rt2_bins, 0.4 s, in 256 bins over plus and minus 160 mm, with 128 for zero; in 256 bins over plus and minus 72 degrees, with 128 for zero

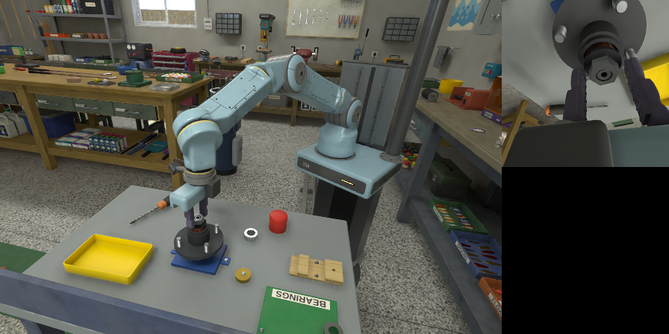R 749 42 125, 1 0 -100, 95 33 1, 37. Camera 1024 470 505, -63 -63 -46, -72 70 3

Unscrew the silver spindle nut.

0 129 139 128 129 128 49 124
